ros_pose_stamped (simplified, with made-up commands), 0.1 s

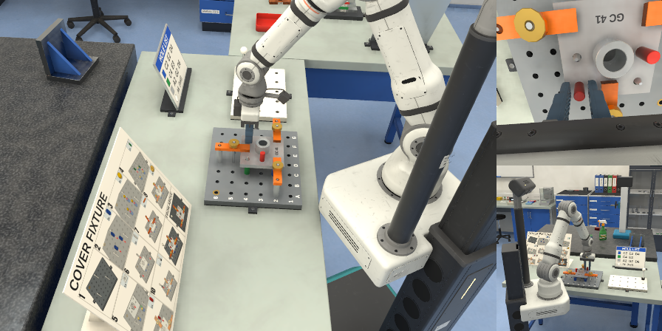R 396 295 940, 0 0 -100, -88 47 0, 23. Base. Camera -497 773 1816, 63 -34 -70, -44 -90 4
pose: {position: {x: 0.3959, y: 0.2949, z: 0.9397}, orientation: {x: -0.517, y: 0.856, z: 0.001, w: 0.000}}
gripper: {position: 0.0226}
base: {forward: 0.0000, left: 0.0000, turn_left: 0.000}

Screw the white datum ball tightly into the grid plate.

pose: {position: {x: 0.3960, y: 0.2949, z: 0.9435}, orientation: {x: -0.517, y: 0.856, z: 0.001, w: 0.000}}
base: {forward: 0.0002, left: 0.0000, turn_left: 0.000}
